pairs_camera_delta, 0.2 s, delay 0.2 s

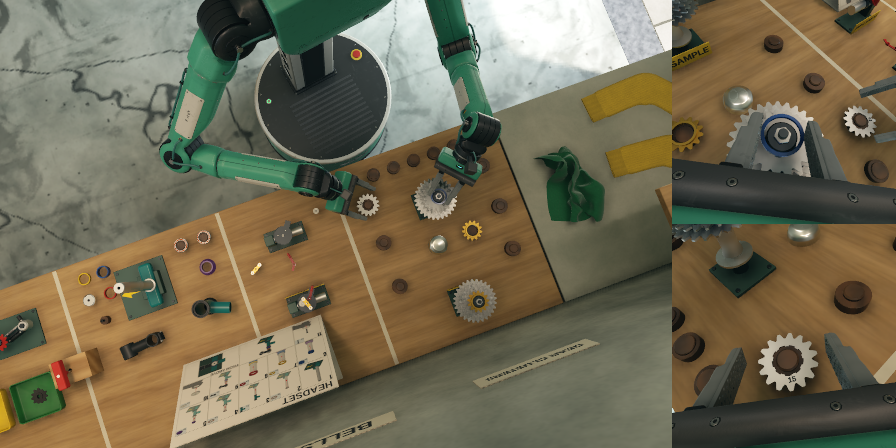R 87 -61 1418, 76 27 60, -28 96 -8, 78. L 278 -76 1319, -36 74 57, -88 -47 4, 42. Base. Camera 1457, 0 -9 -100

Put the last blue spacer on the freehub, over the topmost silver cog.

R: position x=+0 y=+0 z=+0 | L: position x=+0 y=+0 z=+17 grip=-10 | base forward=+0 left=+0 turn_left=+0.0
